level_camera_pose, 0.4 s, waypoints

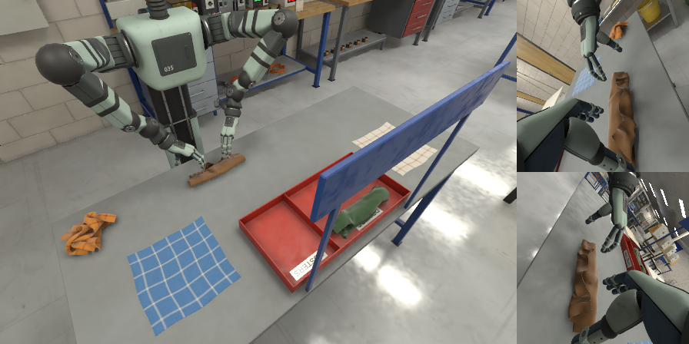R -268 691 716, 2 100 -3, 100 -2 3, 81, tips 13 -11 103, 18 89 104, 3 89 105, -11 90 102. L -131 689 824, 1 100 -3, 25 2 97, 81, tips 13 10 103, 18 -87 105, 3 -89 106, -11 -90 102. Base. Camera 770, -1 72 69, 100 1 0
R433673429502600497600498503081t500500500i500500500m500500500r500500500 L467672456501600497525502597081t500500500i500500500m500500500r500500500 B500500500

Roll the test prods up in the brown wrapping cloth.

R437674426503600503590498456081t500499501 L470674451495600498482501598081i500498500
